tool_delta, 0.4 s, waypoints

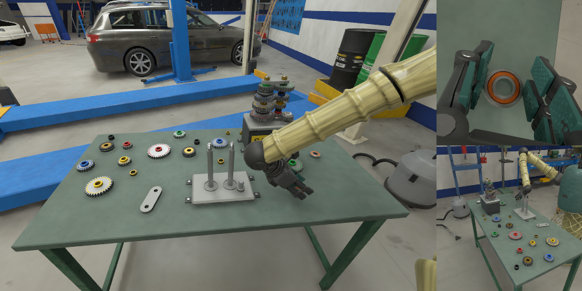R 285 508 470, 73 68 10, 14 0 -99, 45. Base. Head -11 35. Camera 583, 0 58 82, 100 0 0

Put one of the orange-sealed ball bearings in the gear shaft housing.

R501481387537501466491 B500500500
